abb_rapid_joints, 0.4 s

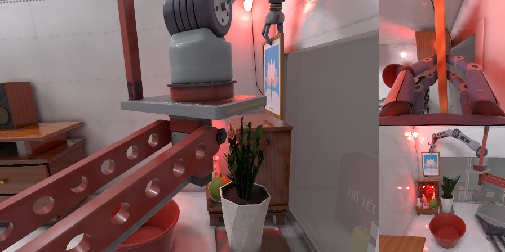R joints -8 51 44 11 68 56, 1099 155 1016, 27 21 -94, 63 -78 0, 9, tips 18 -12 145, 18 13 146, -18 6 146, -18 -6 146. Torso joints 326. Base. Camera -131 -363 862, 71 67 -22, 67 -74 -6
MoveAbsJ [-8.0,50.6,44.4,10.8,68.0,56.4], vmax, fine, tool0;
g_MoveTo 8.8;
Set_thumb [18.4,-12.0,145.5];
Set_index [18.4,12.8,146.2];
Set_middle [-18.4,5.7,145.7];
Set_ring [-18.4,-6.2,146.0];
Set_torso [326.0];
Set_base [0.0,0.0,0.0];

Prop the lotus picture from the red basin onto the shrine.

MoveAbsJ [-7.2,52.5,44.9,10.7,65.4,55.6], vmax, fine, tool0;
g_MoveTo 0.0;
Set_thumb [18.5,19.1,125.5];
Set_index [18.4,-32.1,111.3];
Set_middle [-18.4,-27.3,123.6];
Set_ring [-18.4,29.6,121.7];
Set_base [-0.1,0.1,0.0];
